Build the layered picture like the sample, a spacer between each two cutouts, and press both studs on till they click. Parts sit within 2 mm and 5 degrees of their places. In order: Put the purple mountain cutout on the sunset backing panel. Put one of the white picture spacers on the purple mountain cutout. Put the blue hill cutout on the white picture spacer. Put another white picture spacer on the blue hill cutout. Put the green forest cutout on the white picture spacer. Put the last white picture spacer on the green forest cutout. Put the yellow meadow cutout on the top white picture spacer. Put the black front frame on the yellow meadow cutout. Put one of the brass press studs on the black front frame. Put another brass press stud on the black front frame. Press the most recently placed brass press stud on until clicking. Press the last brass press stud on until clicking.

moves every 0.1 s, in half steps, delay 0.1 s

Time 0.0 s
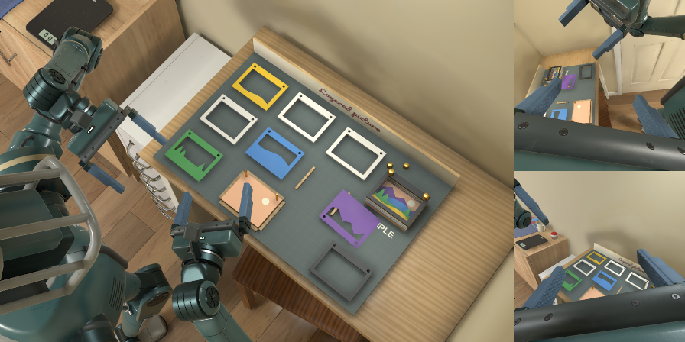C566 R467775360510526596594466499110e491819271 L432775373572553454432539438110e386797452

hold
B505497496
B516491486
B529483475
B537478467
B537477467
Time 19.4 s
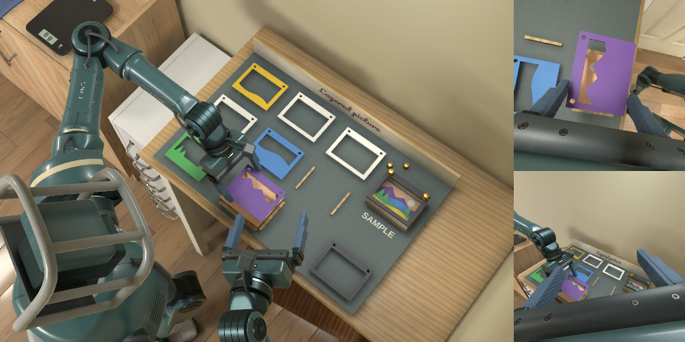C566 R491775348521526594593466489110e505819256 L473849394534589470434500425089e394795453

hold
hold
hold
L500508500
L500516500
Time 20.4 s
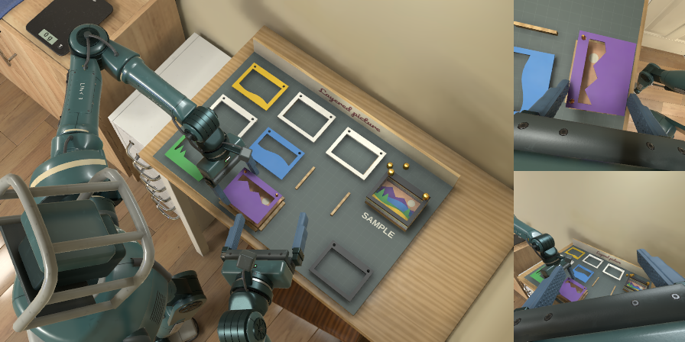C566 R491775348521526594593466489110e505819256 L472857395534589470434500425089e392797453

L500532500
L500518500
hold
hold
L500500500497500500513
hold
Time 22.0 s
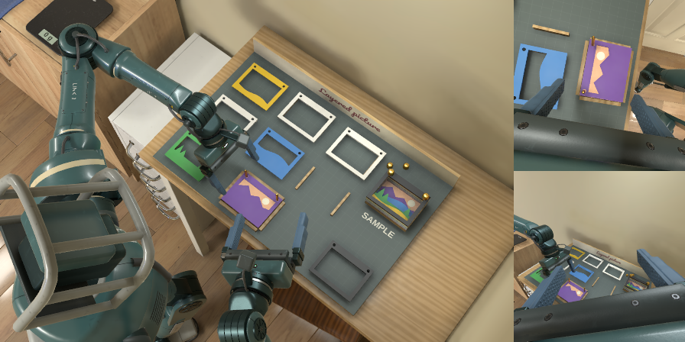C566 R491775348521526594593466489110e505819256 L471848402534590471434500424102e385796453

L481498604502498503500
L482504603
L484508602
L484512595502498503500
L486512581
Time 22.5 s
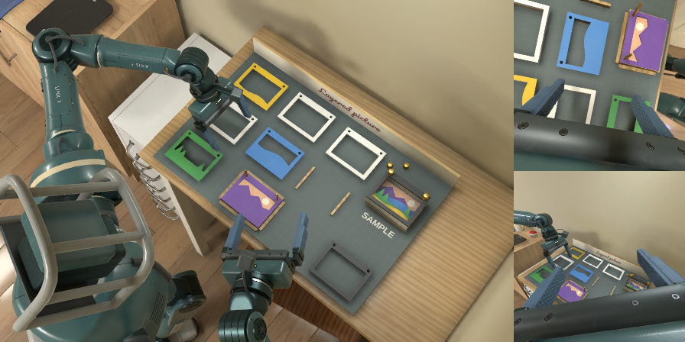C566 R491775348521526594593466489110e505819256 L466847430533590472435500424102e373796451

L490510559
L493508539
L497504520
hold
hold
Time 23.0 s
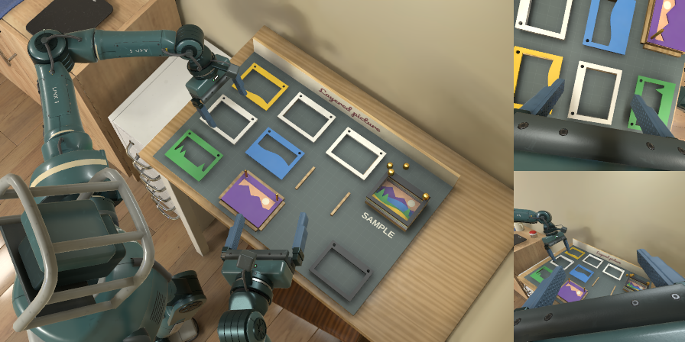C566 R491775348521526594593466489110e505819256 L463850444532591473436500423102e371796450

hold
L500516500
L500532500502500499500
L500542500
L500546500
L500542500
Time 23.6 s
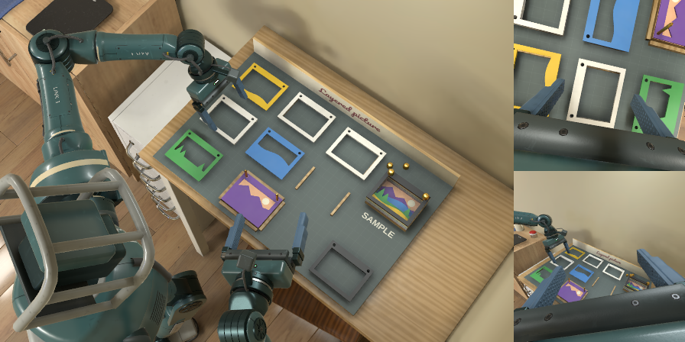C566 R491775348521526594593466489110e505819256 L463855444532591474436500423102e371797450

L500534500
L500522500
L500514500
hold
L500502500
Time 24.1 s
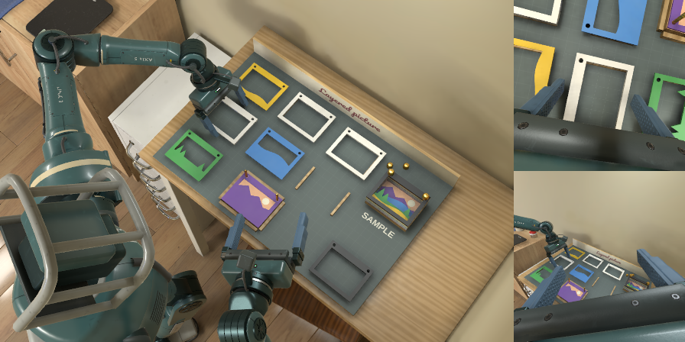C566 R491775348521526594593466489110e505819256 L463863444532591474436501423102e372797451

L500500500502498499483
hold
L500500500500500500500
hold
hold
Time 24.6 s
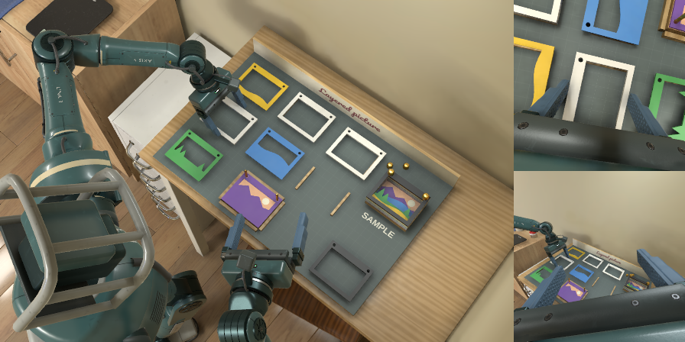C566 R491775348521526594593466489110e505819256 L463863444533591475437501423089e372797450

hold
L500482500
L500460497
L503436490
L507426475
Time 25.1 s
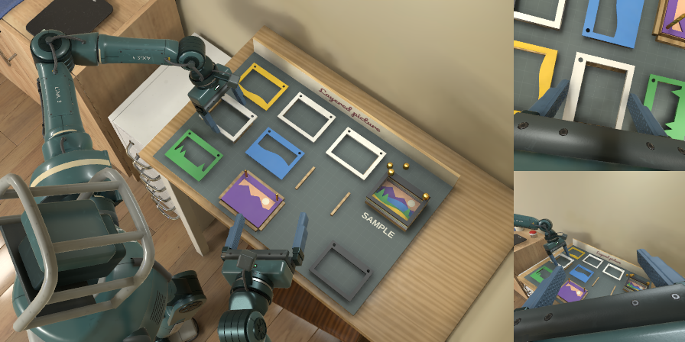C566 R491775348521526594593466489110e505819256 L463858444533591475437501423089e372797450

L515444445
L523472415
L529492399
L529498396
L528502397
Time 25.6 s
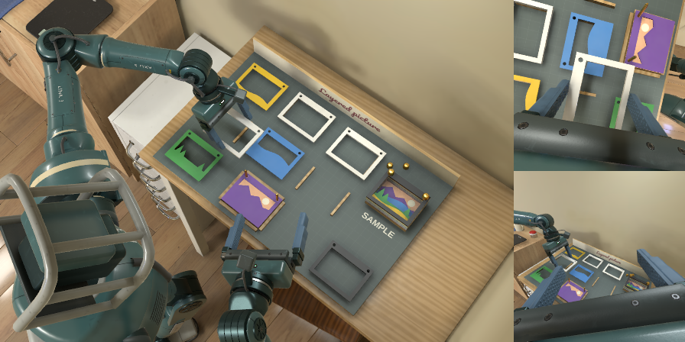C566 R491775348521526594593466489110e505819256 L469848424532591475437501423089e376796451

L528502397e564498511
L528502402e573496510
L527502407e577496505
L521506422
L517510437
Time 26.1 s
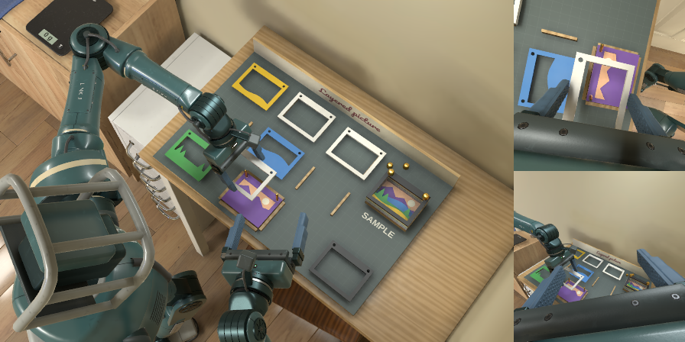C566 R491775348521526594593466489110e505819256 L476849398532591475436501423089e393796454

L513514452
L509514467
L506508484
hold
L500500500
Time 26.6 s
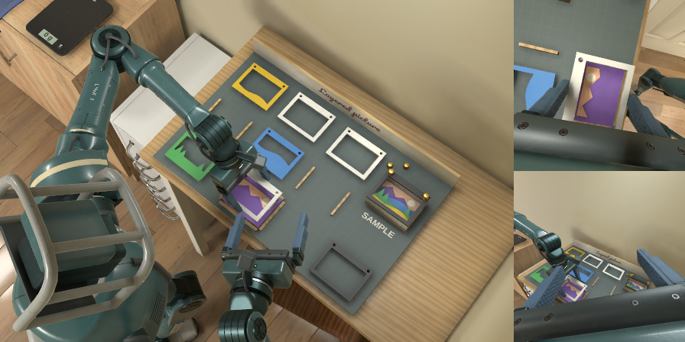C566 R491775348521526594593466489110e505819256 L479851389532591474436501423089e404797453

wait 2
L500504503498498501500
L498508504
L498514501
L500518500
L500526500
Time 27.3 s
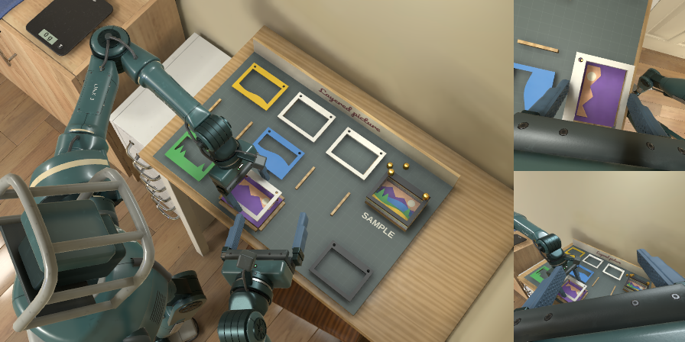C566 R491775348521526594593466489110e505819256 L478853389532591474437500422089e404798453

L500534500
L499534498
L499528498
L498516501
hold
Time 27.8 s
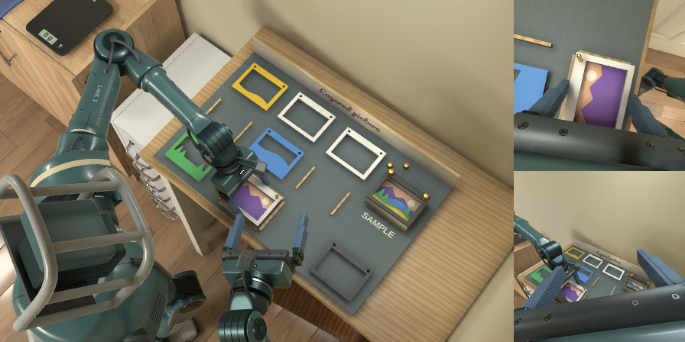C566 R491775348521526594593466489110e505819256 L478861389532591474437500422089e404801453

hold
hold
L500500500500500500513
hold
hold
hold
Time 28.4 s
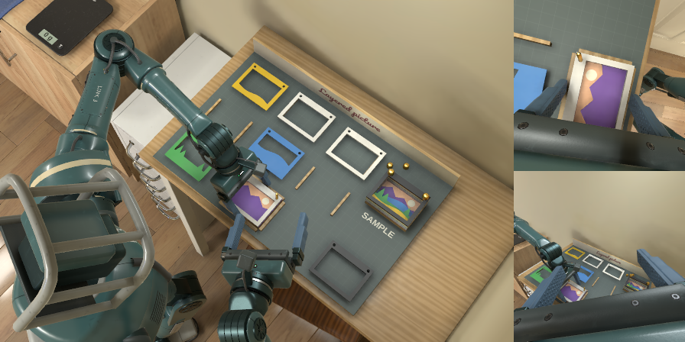C566 R491775348521526594593466489110e505819256 L478861389532591474437500422099e404801453

L500490500
L500474500
L503456505
L509440516
L519442538
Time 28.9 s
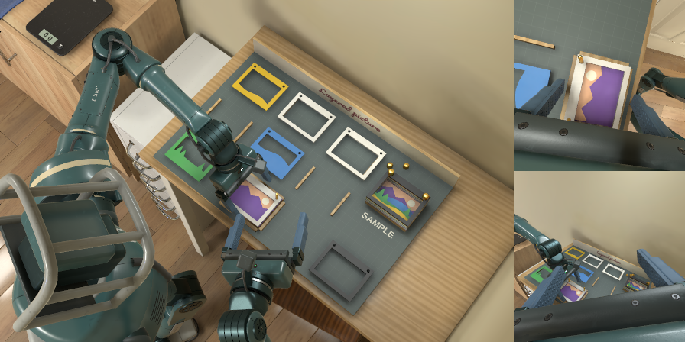C566 R491775348521526594593466489110e505819256 L478856390532591474437500422102e404799453

L529460562
L538482581e485490503
L540496587500502500500e491492504
L537506584
L532510573499502498500
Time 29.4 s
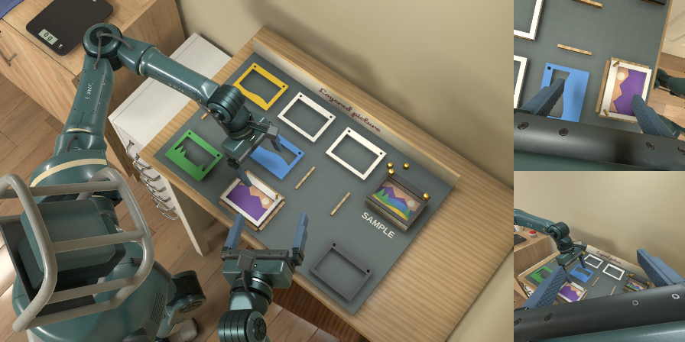C566 R491775348521526594593466489110e505819256 L486847406532591473437500423102e400796453

L525512556
L518508539
L511506522
L506502508
L501500502
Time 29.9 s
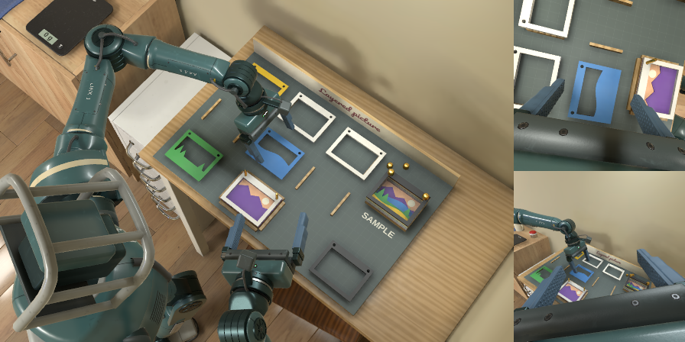C566 R491775348521526594593466489110e505819256 L492850420532590473436500423102e401797453

hold
hold
L500516500
L500534500
L499546498
L499548498
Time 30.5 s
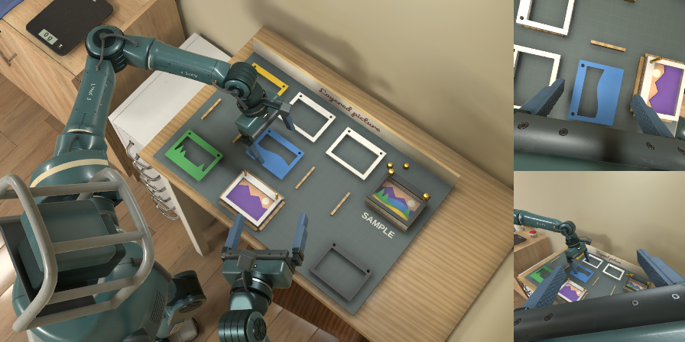C566 R491775348521526594593466489110e505819256 L492853420533591473436500423102e401798453

L500544500
L500536500502498499500
L500524500
L500512500
L500506500
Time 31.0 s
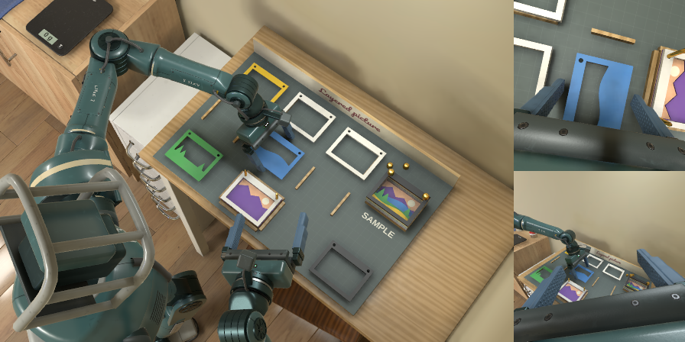C566 R491775348521526594593466489110e505819256 L492863420533591474436501423102e402801453

hold
hold
L500500500500500500483
hold
hold
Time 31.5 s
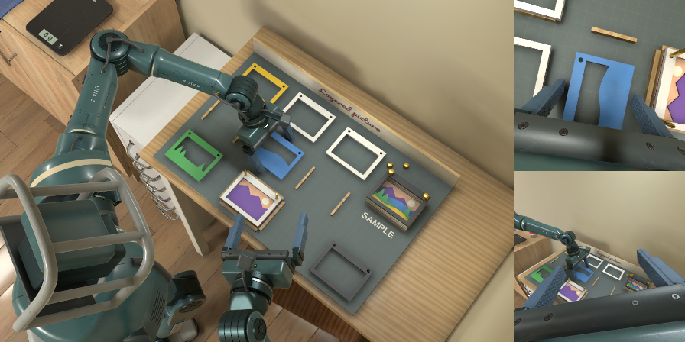C566 R491775348521526594593466489110e505819256 L492864420533591474436501423097e402801453

hold
hold
hold
L500482500
L499460498
L496436491
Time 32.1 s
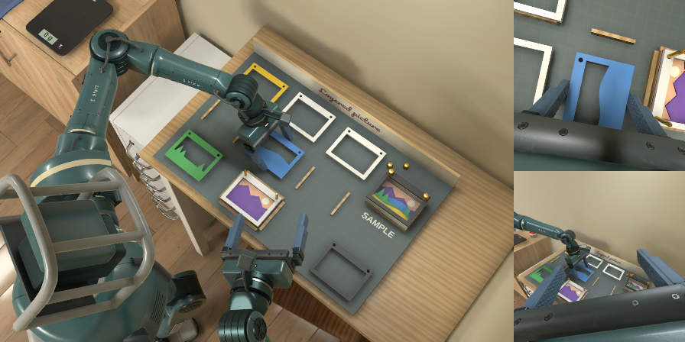C566 R491775348521526594593466489110e505819256 L492862420533591474437501423089e402801453

L492426479
L479444449e492478503
L465472422
L458492410
L459500411
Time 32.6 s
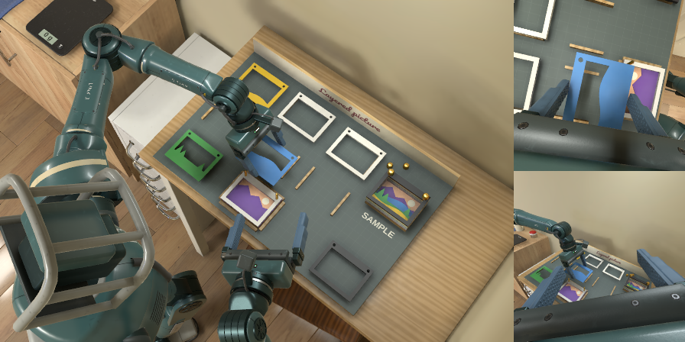C566 R491775348521526594593466489110e505819256 L487849407533591474437501423089e400796453

L466508424
L473512438498500501500
L480514455
L485514469
L493510483
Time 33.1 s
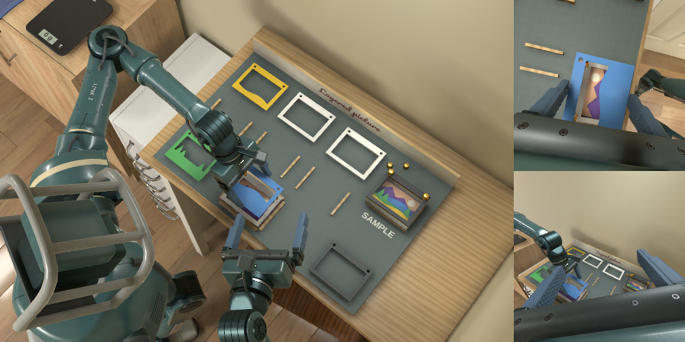C566 R491775348521526594593466489110e505819256 L479851391533591474437501423089e403797453

hold
hold
hold
L500502503
L501506504
L500512503
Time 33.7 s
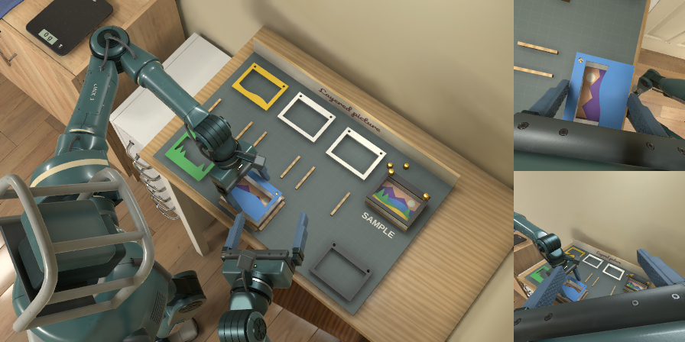C566 R491775348521526594593466489110e505819256 L478852389533591473437500423089e403798453

L498516501
L500524500
L500530500
L500528500
L500522500
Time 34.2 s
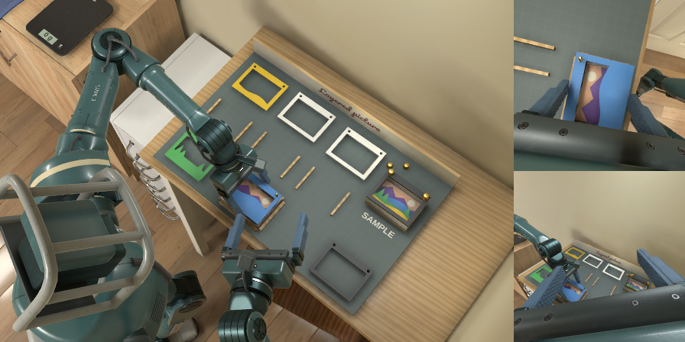C566 R491775348521526594593466489110e505819256 L478858390533591473437500423089e403800453

L500514500
hold
hold
L500500500500500500513
hold
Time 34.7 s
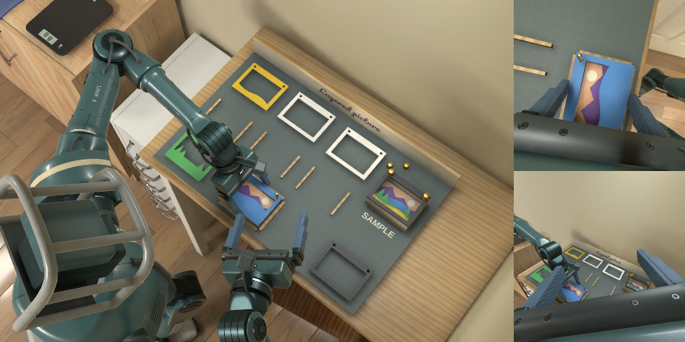C566 R491775348521526594593466489110e505819256 L478861390533590473437500423089e404801453

hold
hold
L500496500
L500478500
L506458501e500478503
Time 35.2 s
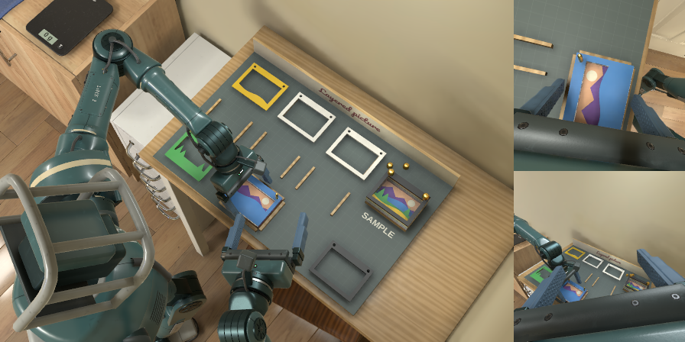C566 R491775348521526594593466489110e505819256 L478860390533591473437500423102e404801453

L527444510
L551440523
L577456536499500498500
L594478544
L602492548499500498500
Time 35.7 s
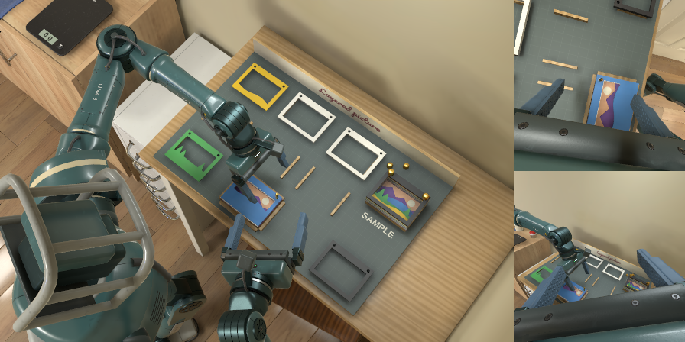C566 R491775348521526594593466489110e505819256 L491847395534590473437500423102e408796452

L605496548498500497500
L603498549
L603504549499500498500e571502472
L602510548499500498500e572504466
L602512548e574506460
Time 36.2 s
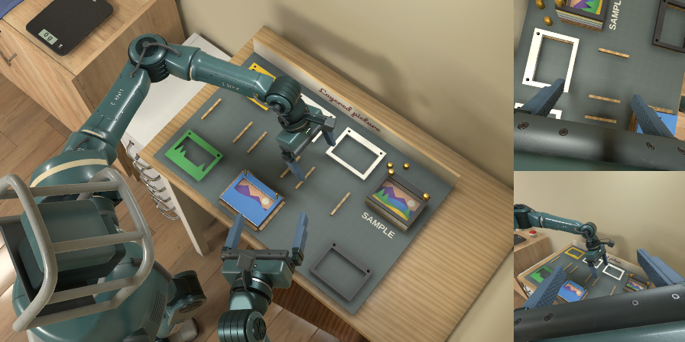C566 R491775348521526594593466489110e505819256 L518846408534589471436499423102e425797447

L596514545500500497500
L585512540499500496500
L562512529
L541508520
L520504511
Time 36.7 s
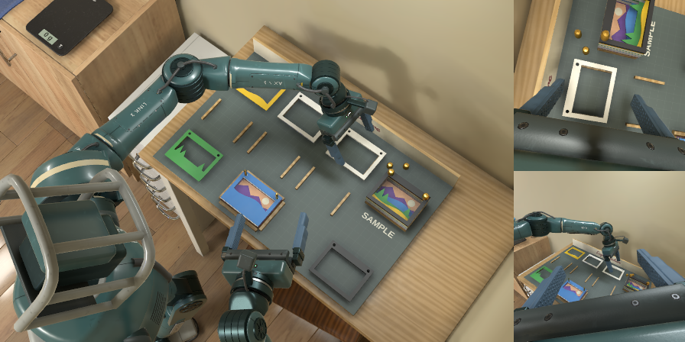C566 R491775348521526594593466489110e505819256 L539849418536588470436499423102e444800435

hold
L501502502
hold
hold
L500516500
L500530500
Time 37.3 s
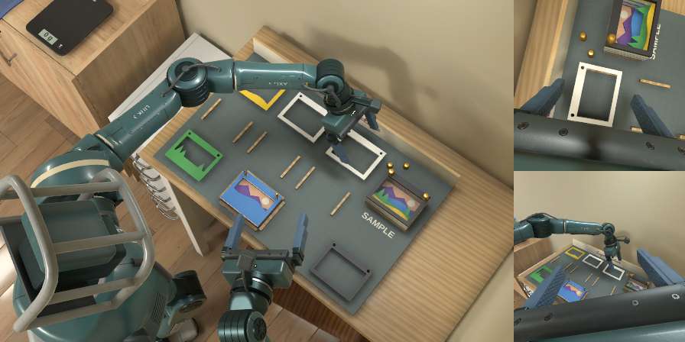C566 R491775348521526594593466489110e505819256 L541850419536588470436500423102e446800433

L500542500499500498500
L500544500
L500540503
L500532500
L500522500
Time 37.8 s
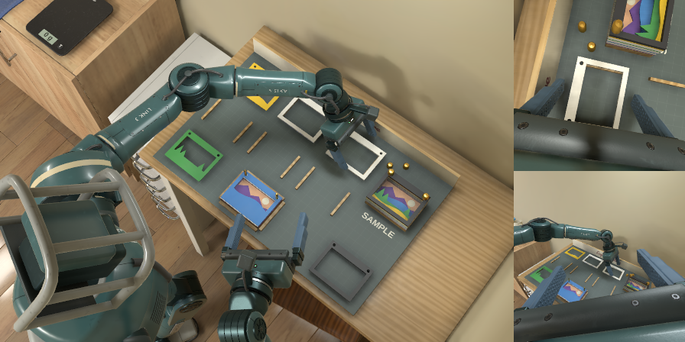C566 R491775348521526594593466489110e505819256 L541859419537588470436500423102e446805432

L500514500
hold
hold
L500500500500500500483
hold
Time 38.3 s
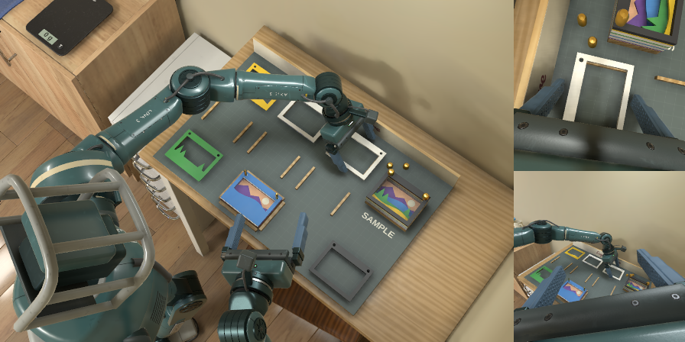C566 R491775348521526594593466489110e505819256 L541863419537588470436500423102e446807432

hold
hold
hold
hold
L500482500
L499460498
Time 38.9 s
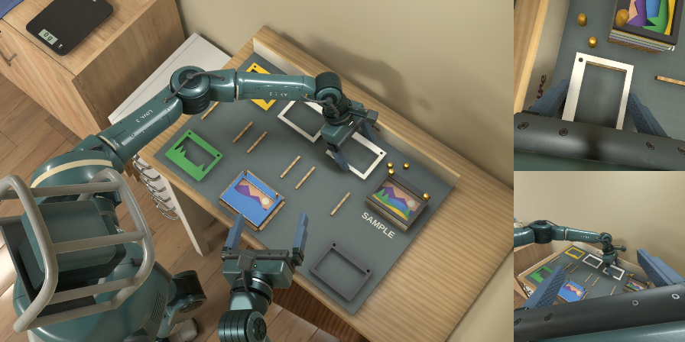C566 R491775348521526594593466489110e505819256 L541863419537588470436500423089e446807432

L488436494
L474426487
L444444476
L417474463
L403494456
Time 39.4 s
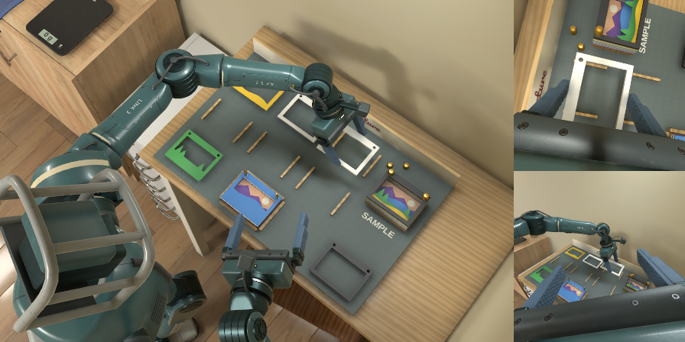C566 R491775348521526594593466489110e505819256 L533848415537588470436501423089e440800438

L401500453
L401502453e425486536
L402502454e428490529
L402500454e431496524
L402502454e435498519
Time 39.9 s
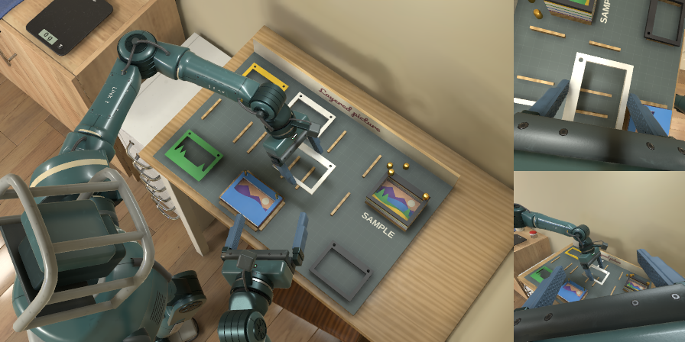C566 R491775348521526594593466489110e505819256 L507848403537588470436501423089e419797449

L404502455
L411502457
L426508464
L440512471
L455514478
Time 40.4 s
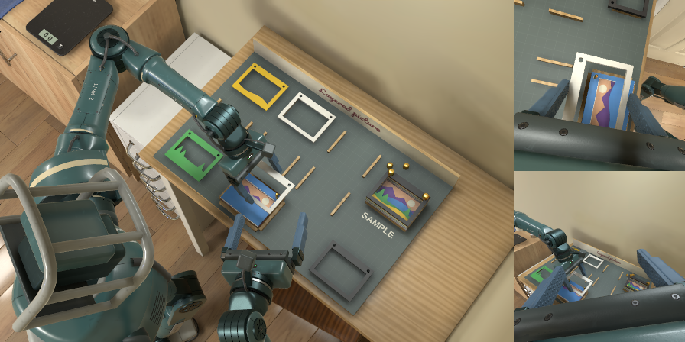C566 R491775348521526594593466489110e505819256 L484849392537588470436500423089e404797453

L468514486
L483510493
hold
hold
hold
L502508499
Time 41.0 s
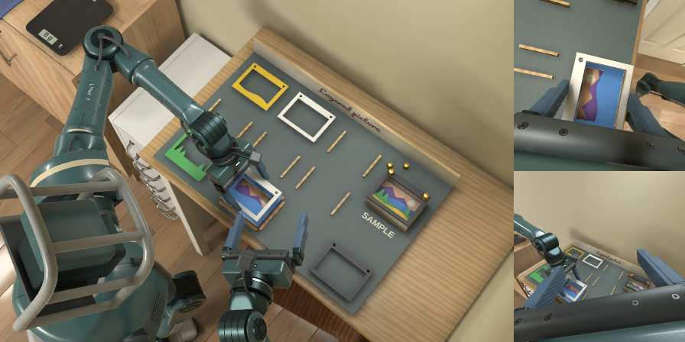C566 R491775348521526594593466489110e505819256 L478851389537588469436500423089e400798453

L500516500502498499500
L500524500
L500526500
L501530502
L500528500
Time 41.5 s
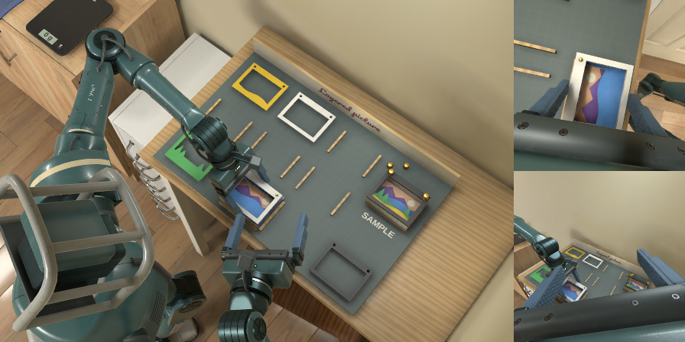C566 R491775348521526594593466489110e505819256 L478856389537588470437501423089e400800453

L500518500
L500506500
hold
hold
L500500500500500500513
hold
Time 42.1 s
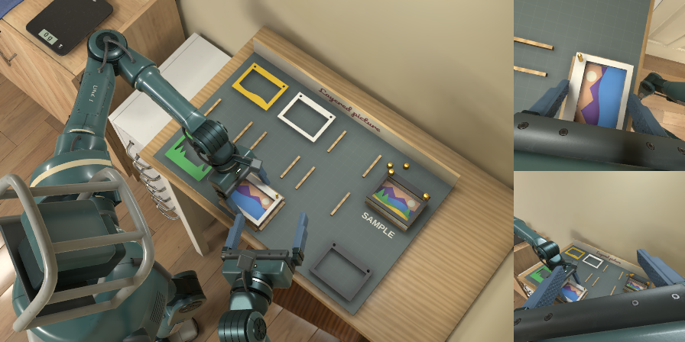C566 R491775348521526594593466489110e505819256 L478860389537588470437501423089e400801453

hold
hold
L500496500
L498478501
L495458503
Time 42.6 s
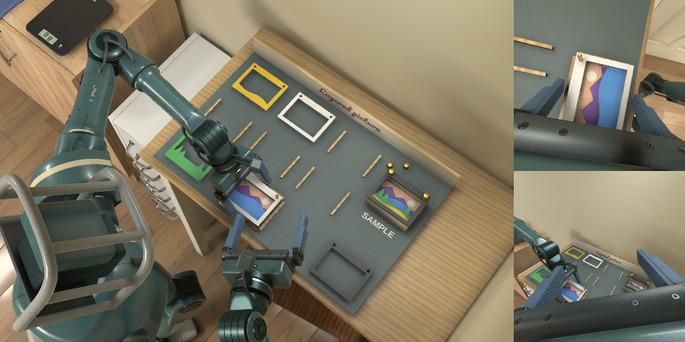C566 R491775348521526594593466489110e505819256 L478859389537588470437501423102e400801453

L475446520501500502500
L454444540502500503500
L431460558503500505500
L418482568505500507500
L412498572505500507500
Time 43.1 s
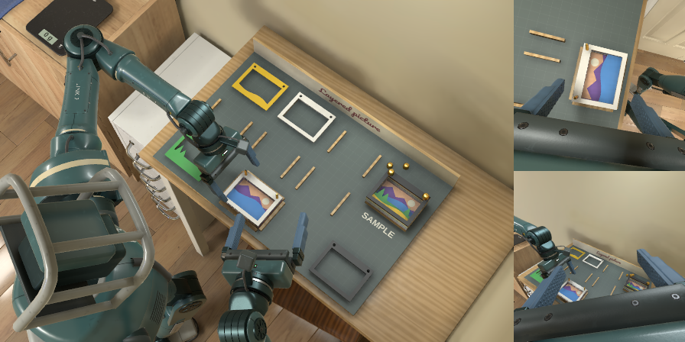C566 R491775348521526594593466489110e505819256 L469847397536589472437501422102e386797453

L412506572503502508500
Re500498500 L418512568503502508500e393502460
L428514561505500507500
L446512545
L465508530502500503500
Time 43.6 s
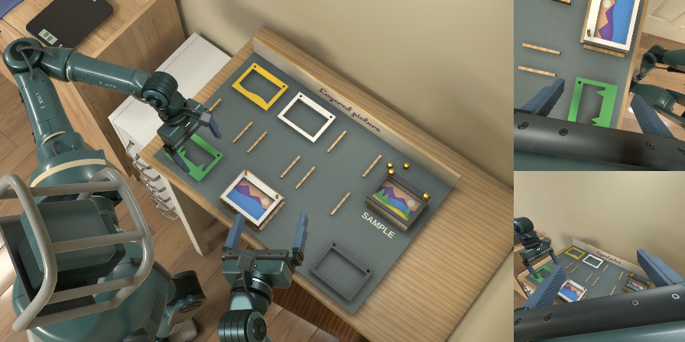C566 R491775348521526594593466489110e505819256 L447849415531592475436500423102e357796444

L483504514
hold
hold
hold
L501516502
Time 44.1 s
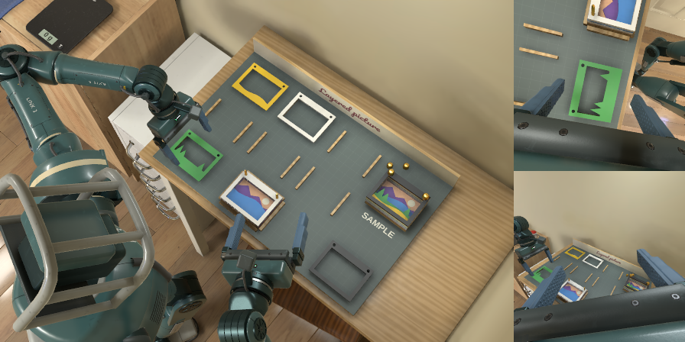C566 R491775348521526594593466489110e505819256 L442850419530592476436500423102e351796441

L501534502
L498546501
L498548501
L501544502
L501536502
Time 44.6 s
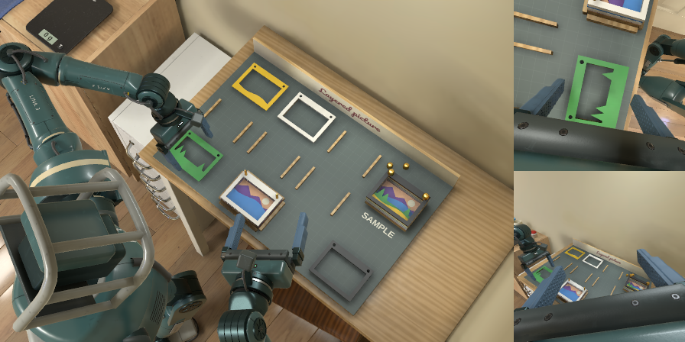C566 R491775348521526594593466489110e505819256 L442860420529592476436500423102e352795442

L500524500
L500514500
hold
hold
L500500500500500500483
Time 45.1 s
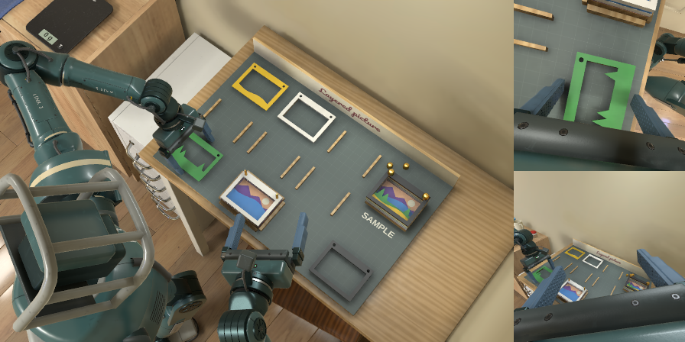C566 R491775348521526594593466489110e505819256 L443864420529592476436500423102e354795443

hold
hold
hold
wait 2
L500480500
L502458499
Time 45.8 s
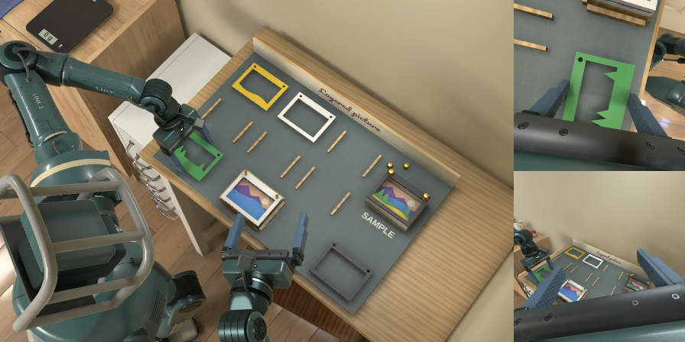C566 R491775348521526594593466489110e505819256 L443864420530592476436500423089e354795443

L509436491
L522426482
L547444462
L571472440
L582492430
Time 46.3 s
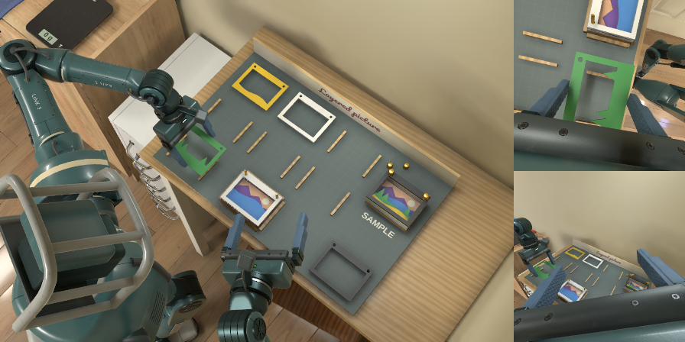C566 R491775348521526594593466489110e505819256 L447850416530592476437500423089e358795445

L584500428
L581502431
L577504436e621500515
L567508445e606496504
L552510456
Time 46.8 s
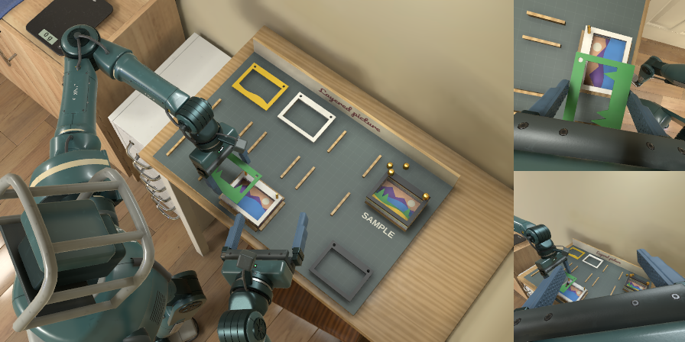C566 R491775348521526594593466489110e505819256 L469849397529593476436500423089e391797453

L536514467
L525514477
L515510490
L505502497
hold
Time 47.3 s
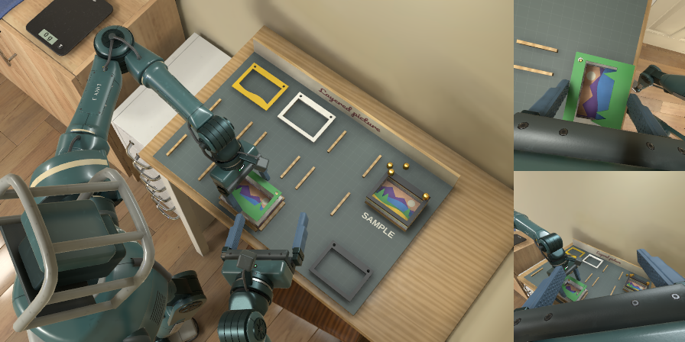C566 R491775348521526594593466489110e505819256 L479852389529592476436500423089e406797452

hold
L498504501502500499500
L498508501
L498514501
L498520501
